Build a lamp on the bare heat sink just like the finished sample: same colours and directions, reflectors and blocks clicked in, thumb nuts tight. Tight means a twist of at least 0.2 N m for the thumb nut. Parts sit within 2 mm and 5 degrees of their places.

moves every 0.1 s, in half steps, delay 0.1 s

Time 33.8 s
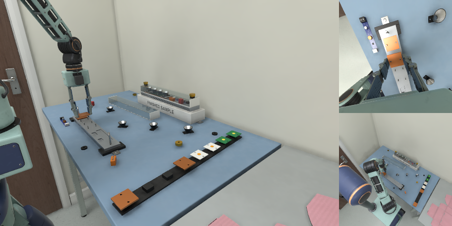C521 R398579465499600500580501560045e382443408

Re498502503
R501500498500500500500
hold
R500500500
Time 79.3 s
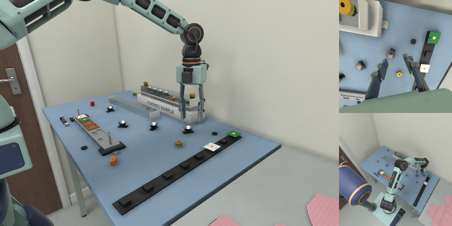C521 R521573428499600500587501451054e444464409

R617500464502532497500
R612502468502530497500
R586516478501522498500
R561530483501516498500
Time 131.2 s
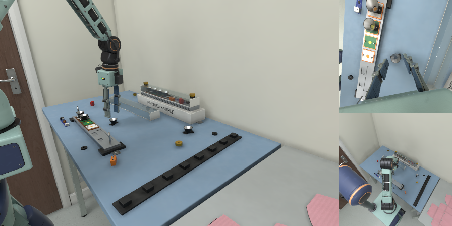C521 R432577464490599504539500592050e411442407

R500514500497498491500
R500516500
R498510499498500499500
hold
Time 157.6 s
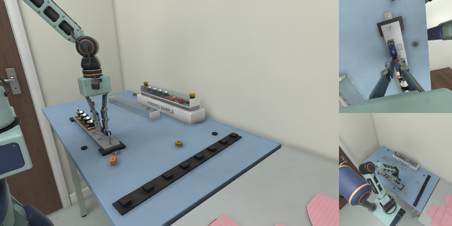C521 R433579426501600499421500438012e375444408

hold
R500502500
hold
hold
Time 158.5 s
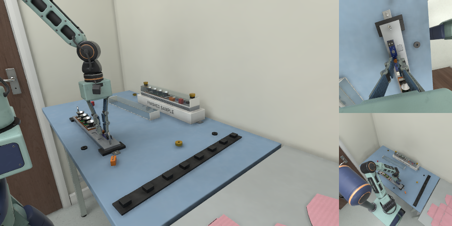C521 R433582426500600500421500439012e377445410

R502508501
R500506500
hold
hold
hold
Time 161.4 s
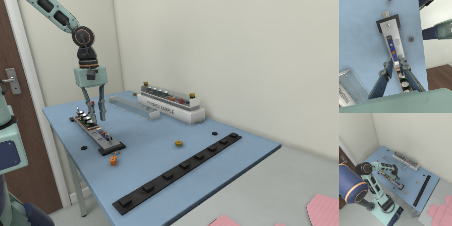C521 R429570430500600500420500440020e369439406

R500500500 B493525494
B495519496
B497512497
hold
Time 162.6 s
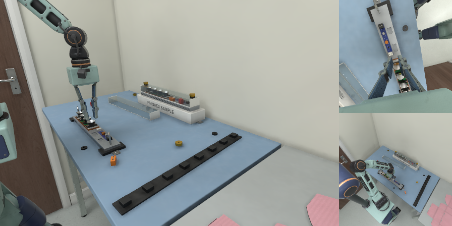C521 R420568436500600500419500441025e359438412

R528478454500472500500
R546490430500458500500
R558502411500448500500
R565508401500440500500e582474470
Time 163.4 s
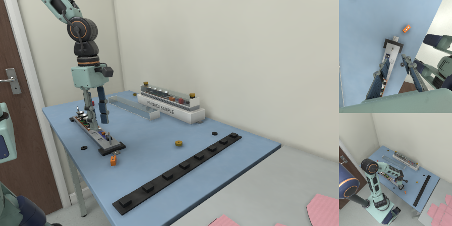C521 R441566404500600501472501404044e386427398

R553518420498452499500
R540540443497464498500
R525558466497478498500
R511552483498488499500
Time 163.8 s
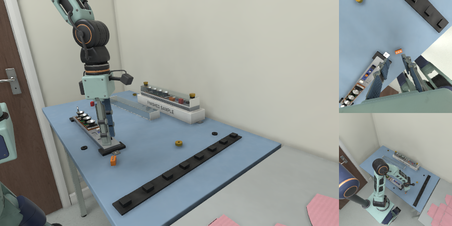C521 R452571386500600501508501400044e403429394

R504534493
R501516498
R500506500
R500502500
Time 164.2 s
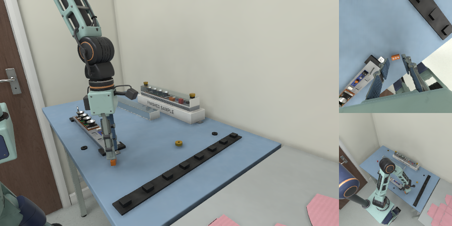C521 R454580384500600500513500401044e412433396

hold
hold
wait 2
R500512500e510508507
R500526500501500498500e522514507
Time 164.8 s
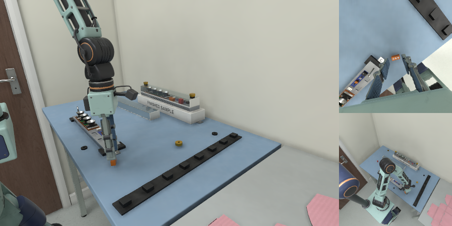C521 R454580384500600500513500401044e412433396

R500528500e526514505
R499522497e523510501
R500512500e513506499
Re504502498
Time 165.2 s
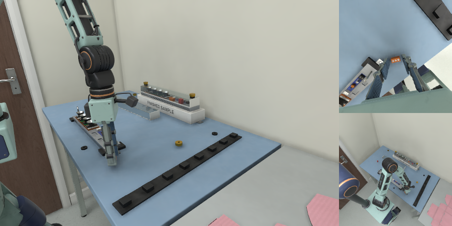C521 R454585384501600500513500401044e417436398

hold
hold
R500500500500500500474
hold
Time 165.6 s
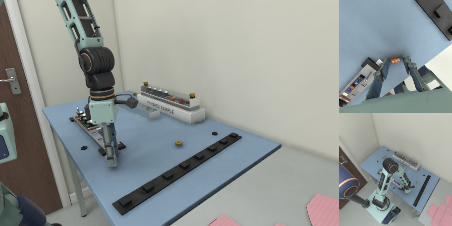C521 R454586384501600500513500401041e418436397

hold
hold
hold
hold
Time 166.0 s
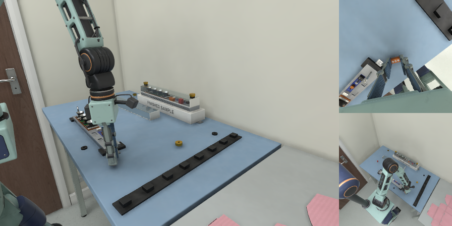C521 R454586384501600500513500401029e418436397

hold
hold
R500488500
R500472500
R498452499
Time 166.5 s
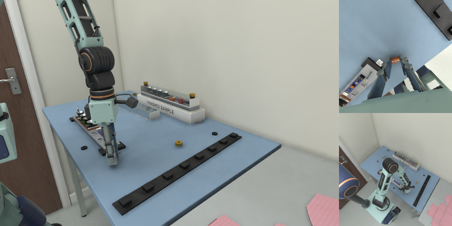C521 R454584384501600501513500401029e415434397

R497440501
R494438506499498502500
R488442514499496502500
R479454532499490502500
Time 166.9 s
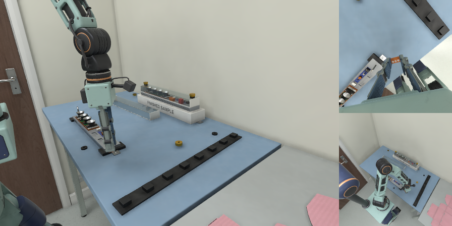C521 R453573384501600501514501401029e405429394

R465468549499484502500
R454482566498478499500
R447494577500474500500e454492501
R444502585500472500500
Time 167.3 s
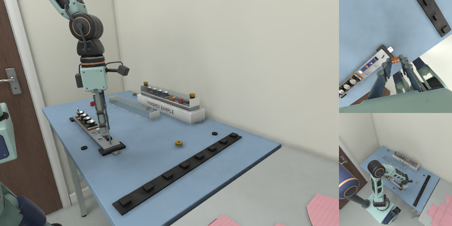C521 R447565394501600500525500403029e392425389

R444508585502472501500
R444508585502472501500
R443510583502474501500
R447518577502474501500
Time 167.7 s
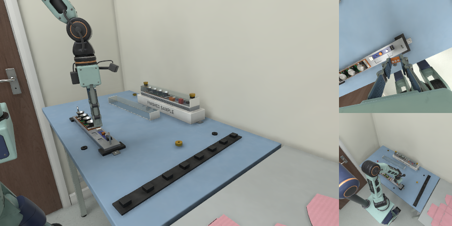C521 R432566415501600499547499412029e383426394

R455528569502478501500
R469542547502484501500
R483552530502490501500
R494544513
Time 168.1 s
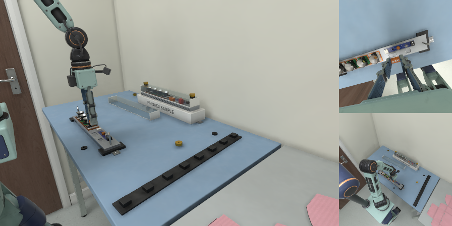C521 R423574428501600499560499420029e382431405

R499530502e515514524
R500516500e508508513
Re504504505
R500502500
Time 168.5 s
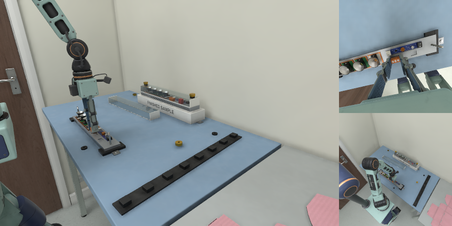C521 R423580429501600500560499420029e384433408

hold
hold
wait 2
R501504498502498501500
R501508498
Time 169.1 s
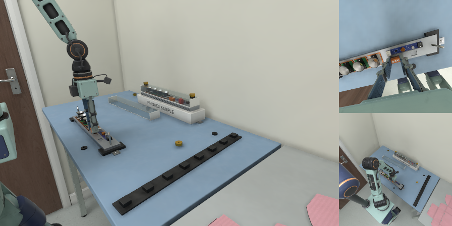C521 R423580429501600500560500420029e385433408

R501510498
R500510500
hold
hold
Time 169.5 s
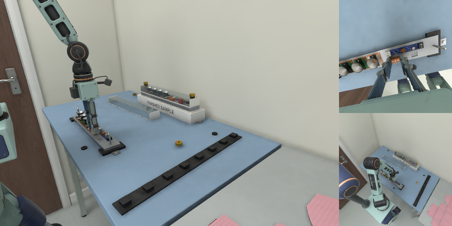C521 R423582429500600501561500421029e387433409

hold
R500510500
R500516500
hold
hold
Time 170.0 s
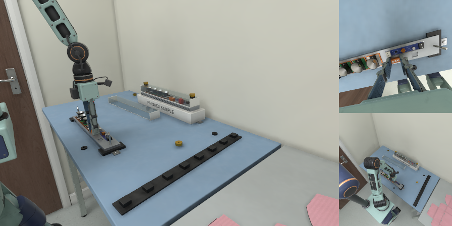C521 R423582429500600501561500421029e387434410

R500506500
R498500499
R498498499
hold
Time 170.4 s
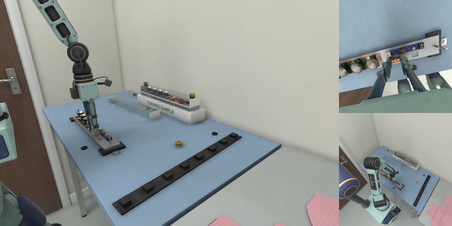C521 R423582429500600501561500421029e387434409

hold
R500498500499500502510
R500498500499500502508
R500498500500500500500
hold
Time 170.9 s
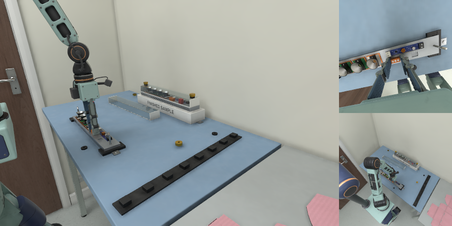C521 R423582429500600500561500421037e387434409

R500492500
R500480500
R498462503
R494444513500504500500
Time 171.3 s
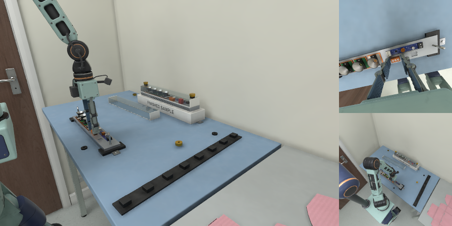C521 R423580429500600501561500421037e386432408

R486442536500510500497
R474454569500516500500e450500500
R464472596497520501500e445518529
R458488608497524501500e450532546
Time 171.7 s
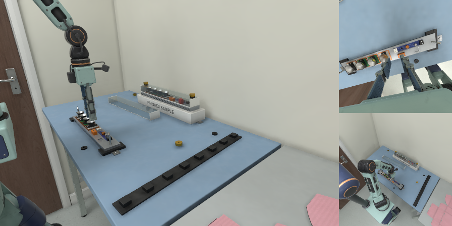C521 R420568437500600501555501417034e377429402

R458500611500526500500
R457504613502526501500
R454506613502524501500
R456506615503524499500
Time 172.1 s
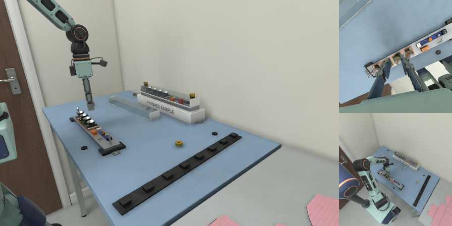C521 R409567464500600499536500407034e365440416

R456508615503526499500e465558554
R456508615502526501500e468564553
R457506613502526501500
R459506614503526499500
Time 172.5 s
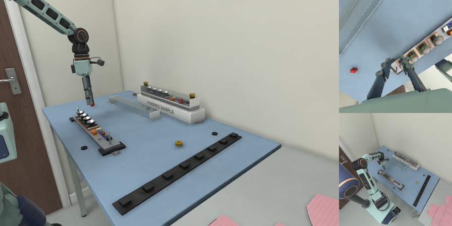C521 R399569489500600499518499402034e358454428

R458506616503526499500
R458506616502526501500
R459506614503524502500
R461506606504522501500
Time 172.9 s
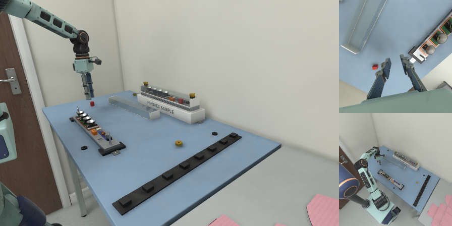C521 R390570511500600498500498400034e358467437

R466512592504520501500
R476528570504516501500
R485536548503512502500
R494534524
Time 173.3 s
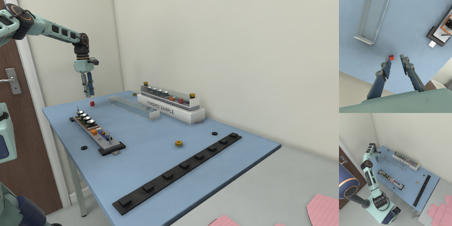C521 R382574530500600499486499401034e365487446

R501524510
R502512504
hold
hold
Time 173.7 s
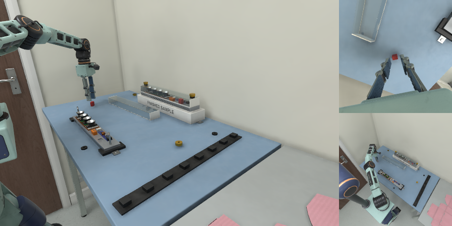C521 R381579533499600500483499401034e368493448

R499500502
hold
hold
hold
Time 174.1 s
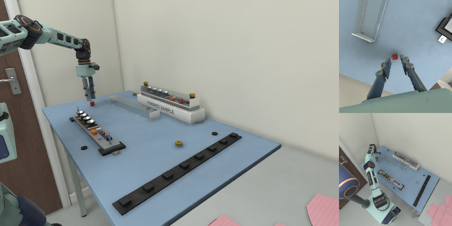C521 R381579534499600500483500401034e368493448

R502508501500502500500
R501516503
R499526502498502499500
R500530500499504497500
R500524500501502498500
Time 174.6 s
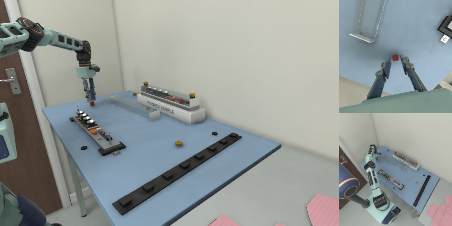C521 R381583534499600499482499402034e369497449

R500516500
R499508502
hold
hold
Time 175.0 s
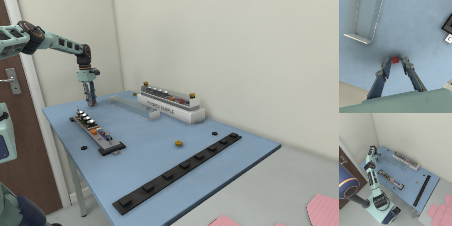C521 R381586534500600500481500402034e369498449

R500498500500500500475
R500500500
hold
hold
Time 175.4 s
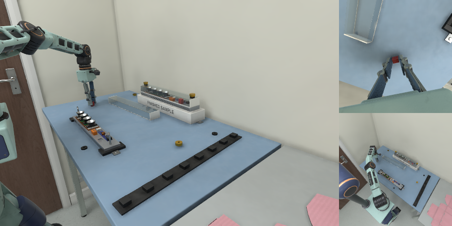C521 R381586534500600500481500402020e369498449

hold
hold
hold
hold
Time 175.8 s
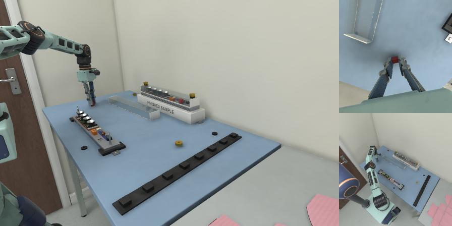C521 R381586534500600500481500402019e369498449

R500486500
R502470497
R505456484500498500500e479458491
R513450470500494500500e468436484
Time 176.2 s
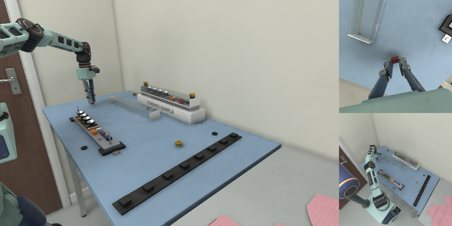C521 R382582533500600500481500402019e368496448

R520452451500490500500e463420476
R529464433497486501500e467416466
R536478416497484501500e470416461
R540486407498482499500
